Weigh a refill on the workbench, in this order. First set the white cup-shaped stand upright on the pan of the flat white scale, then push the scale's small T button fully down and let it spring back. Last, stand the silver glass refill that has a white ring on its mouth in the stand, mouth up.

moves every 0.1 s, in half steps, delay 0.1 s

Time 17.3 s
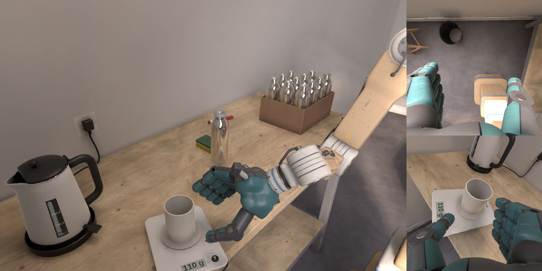C529 R501629379422561514496472596095t500438680i543559684m514559684r486559684l457559684e600621430 L611641241500600499429501571156t500597680i543407683m514407683r486407683l457407683e675590294

R524506480515526496500
R517508485511522498500
R512506490509518497500
R509506495509512497500
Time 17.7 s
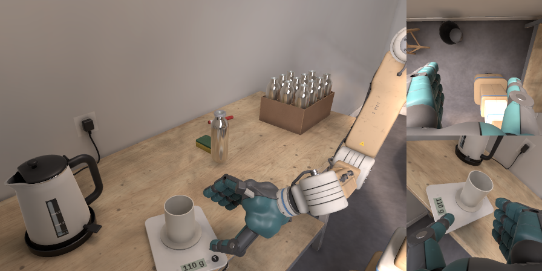C529 R506632374429560537515461591095t500438680i543559684m514559684r486559684l457559684e602618411 L611641241500600499429501571156t500597680i543407683m514407683r486407683l457407683e675590294

R505508495506508499500
R504508499
R502500500500502500500
hold
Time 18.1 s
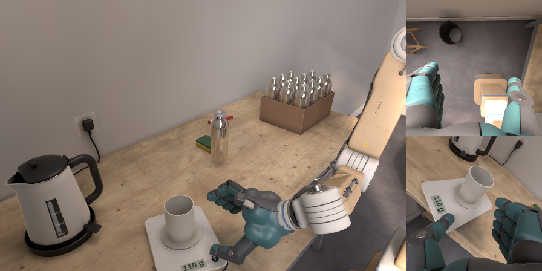C529 R507634374432559543519458589095t500438680i543559684m514559684r486559684l457559684e602617408 L611641241500600500429501571156t500597680i543407683m514407683r486407683l457407683e675590294

R502496502
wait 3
R502498502
hold
R501498504
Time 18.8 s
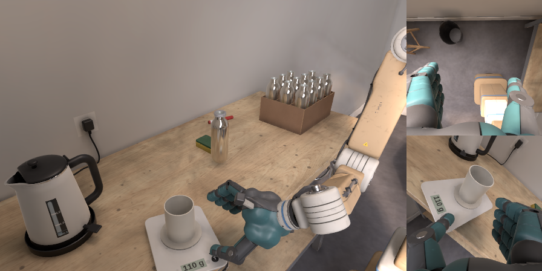C529 R507634374432559543519458589095t500438680i543559684m514559684r486559684l457559684e602617408 L611641241500600500429501571156t500597680i543407683m514407683r486407683l457407683e675590294

hold
hold
R502498500
R503500496
R505502495
